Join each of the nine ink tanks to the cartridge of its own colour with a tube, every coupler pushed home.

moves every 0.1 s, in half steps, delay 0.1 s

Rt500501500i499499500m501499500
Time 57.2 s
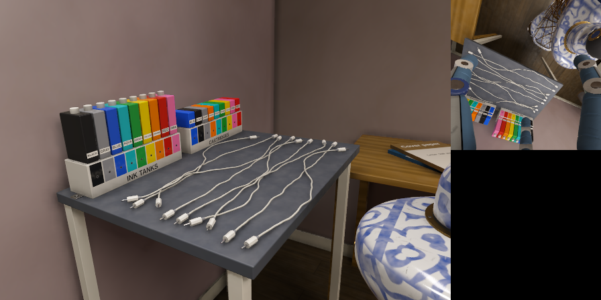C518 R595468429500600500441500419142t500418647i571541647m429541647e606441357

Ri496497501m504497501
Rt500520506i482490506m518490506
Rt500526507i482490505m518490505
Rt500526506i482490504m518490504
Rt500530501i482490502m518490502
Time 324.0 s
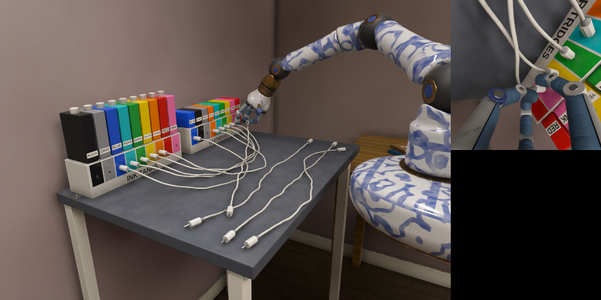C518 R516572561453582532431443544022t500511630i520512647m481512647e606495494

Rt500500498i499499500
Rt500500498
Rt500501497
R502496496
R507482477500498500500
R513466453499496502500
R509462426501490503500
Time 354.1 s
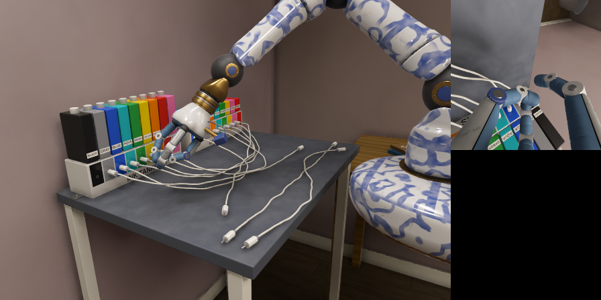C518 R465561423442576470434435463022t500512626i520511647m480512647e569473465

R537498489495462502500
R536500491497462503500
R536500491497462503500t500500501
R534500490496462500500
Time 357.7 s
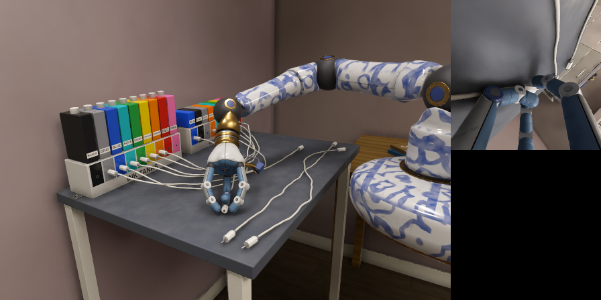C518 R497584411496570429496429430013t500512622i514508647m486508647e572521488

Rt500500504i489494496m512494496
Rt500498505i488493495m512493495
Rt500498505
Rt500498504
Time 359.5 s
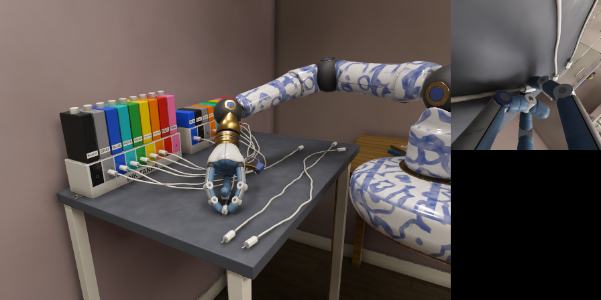C518 R497584411495569428496427431018t500524613i512507648m488507648e573523489

hold
R498480504502506501500
R497454507502512501500
R497440518503522499500i489497495m511497495
R494442526503532499500i489499495m511499495
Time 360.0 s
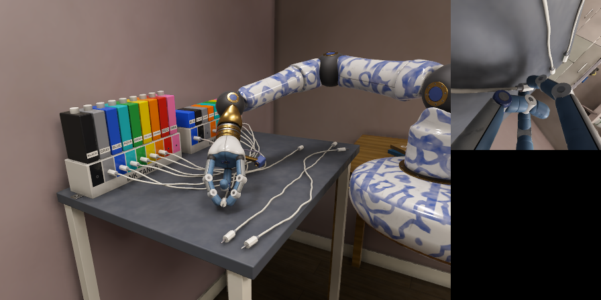C518 R496576413489570429490428431017t500524613i512503648m488503648e576516490

R493450534504538500500
R491460537503538499500
R489470543503538499500
R485474546503538499500e536454502
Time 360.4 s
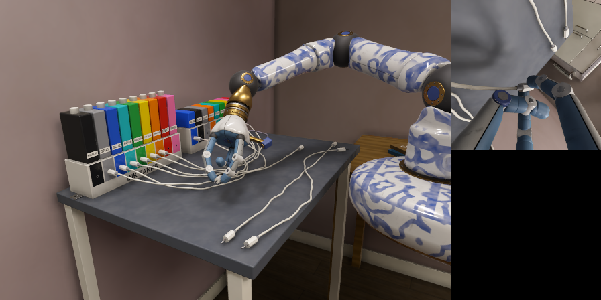C518 R494567422470572437470430435016t500524613i512503647m488503648e585503491

R485478546503538499500
R485482548503540499500
R487488549503540497500
R486488550503538497500
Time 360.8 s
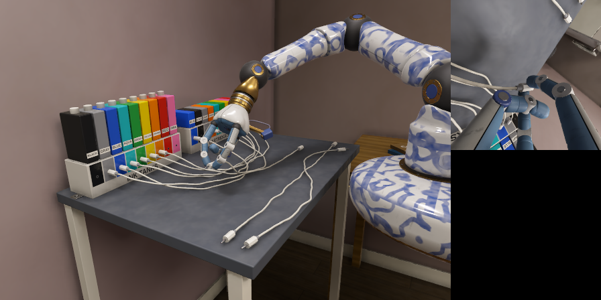C518 R490564432454573450451432445016t500524613i512503647m488503648e591491489

R484490550503538497500
R484492550503538497500
R485494548503538497500
R484496550502540496500
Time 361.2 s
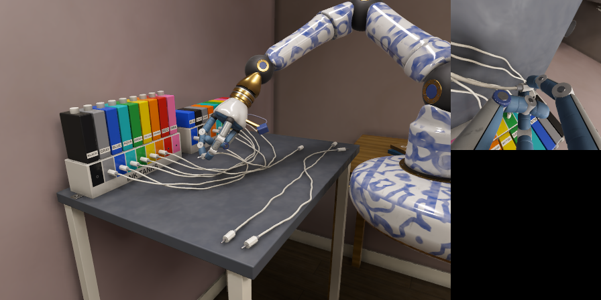C518 R486562443444575465436434459016t500524613i512503647m488503648e592479483

R484496550502540496500
R484496550502538496500
R482498549503538497500
R482500549503538497500
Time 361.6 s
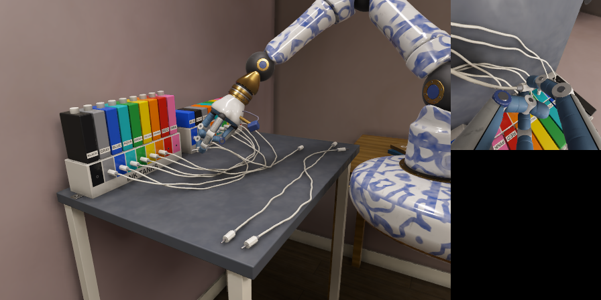C518 R483561454439577483426436479016t500524613i512503647m488503648e588468472

R482498549502540496500
R483498551502540496500
R482500549502540496500
R482502549502538496500
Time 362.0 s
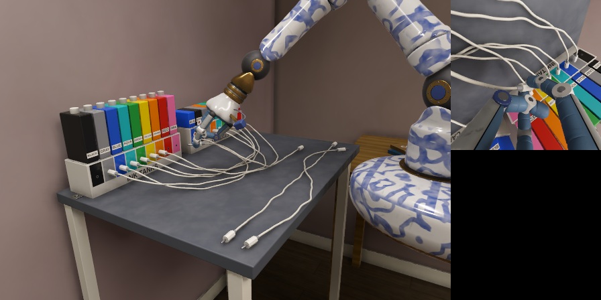C518 R479561465438578501422438501016t500524613i512503647m488503647e580461459

R482504549500538496500
R481506551500540496500
R480508548500540494500
R478510547502540494500
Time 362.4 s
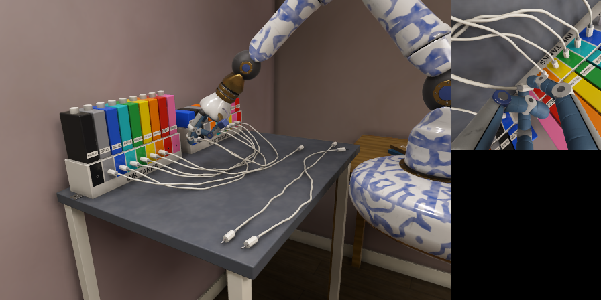C518 R474562477443580517423440524016t500524613i512503647m488503648e571460449

R476518548502540496500
R473526549500536496500
R474538543500526496500
R475544535501516498500
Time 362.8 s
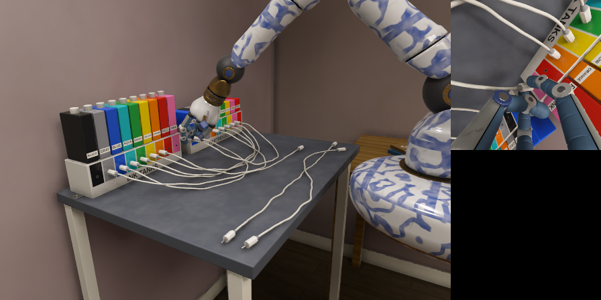C518 R469567487451582530430442543016t500524613i512503647m488503648e559466442

R483530519
hold
hold
hold
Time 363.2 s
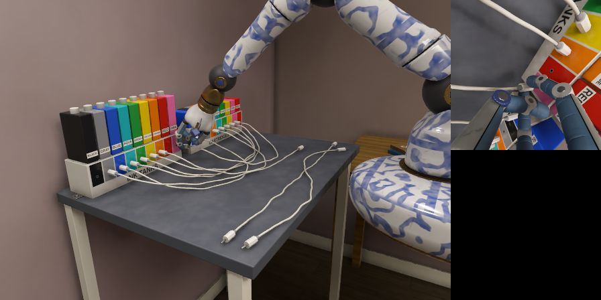C518 R467571490452582532432442544016t500524613i512503647m488503648e555470442

R497504501504504506500
R495504502509506510500
R492502503
R491500507503502503500
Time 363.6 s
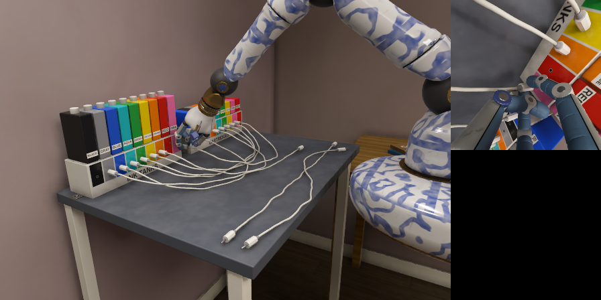C518 R466571490449578536435438544016t500524613i512503647m488503648e553471437

R490500509
R491500505
R494500504
hold
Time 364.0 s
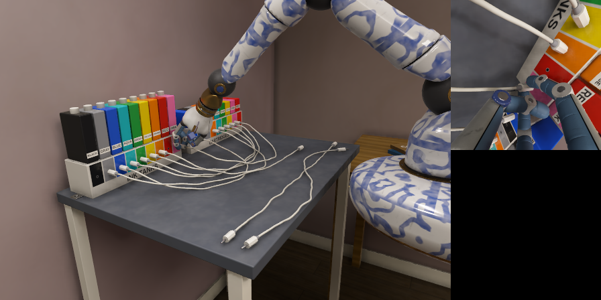C518 R464571491449578536436437544016t500524613i512502647m488503647e552472438

hold
hold
R497500503
R492500503
R491500505
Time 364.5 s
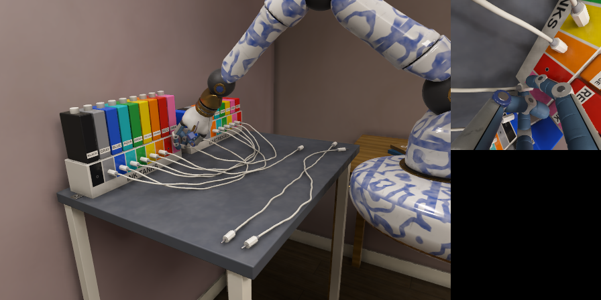C518 R464571492448578536436437544016t500524613i512501647m488502647e552472438

R491500505
hold
hold
R497500501
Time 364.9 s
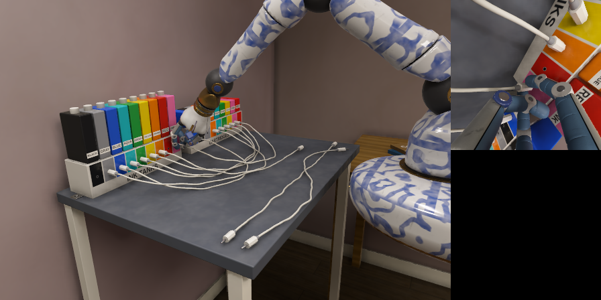C518 R463571492449578536436437544016t500524613i512501647m488501647e551473439

hold
Rt500503493i507504500m493504500
Rt500504490
Ri507504499m493504499
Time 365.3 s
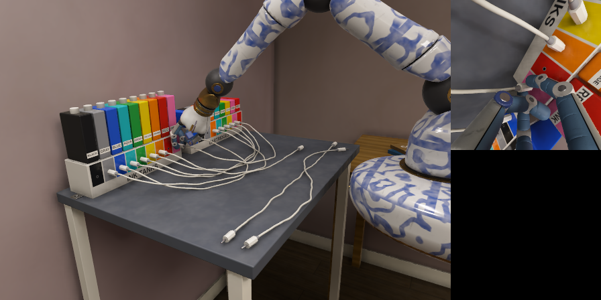C518 R462571492448578536436437544023t500527607i516503646m484503646e551473439

Rt500501494i507506500m493506500
Ri504506501m496506501
Ri501505501m499505501
hold
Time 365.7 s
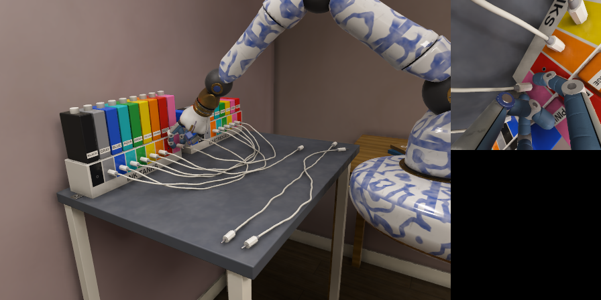C518 R462571492448578536436437544033t500528601i521508646m479510647e551473439

Rt500501501i498505501
Rt500501502i497507501m502502500
Ri497509501
Ri497510501m501501500
Ri499510500
Ri501510501m499499500
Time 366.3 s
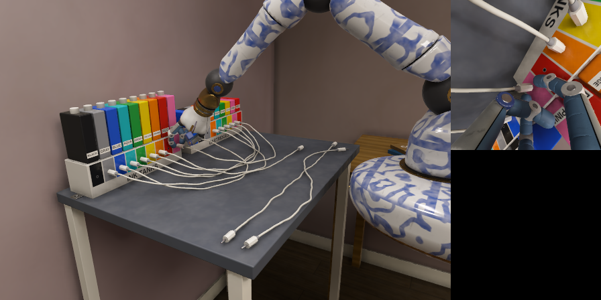C518 R463571492448578536436437544032t500529603i518511646m481512647e551473439

R501500503498500499500i503509501
R519502491496498494500i505509502
R534504480493494491500i507507502
R527502481493496491500i504499501
